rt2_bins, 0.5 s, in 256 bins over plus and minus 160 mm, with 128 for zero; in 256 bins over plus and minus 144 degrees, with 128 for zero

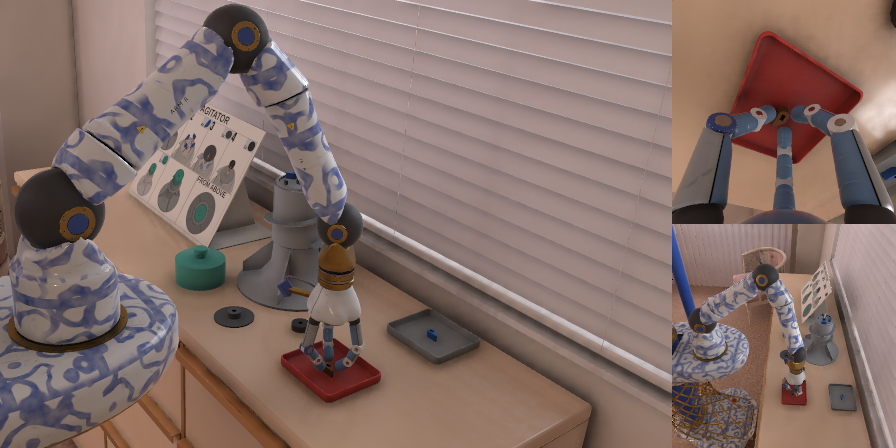R 462 -99 28, 1 0 -100, 100 -2 1, 21, tips 0 -19 146, 15 9 146, -16 10 146. Base. Camera -245 -929 741, 59 71 -39, 78 -62 7

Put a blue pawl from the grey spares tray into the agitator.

0 205 123 149 128 128 128 191 128 127 129 129 129 129 127 128 128 128 128 128
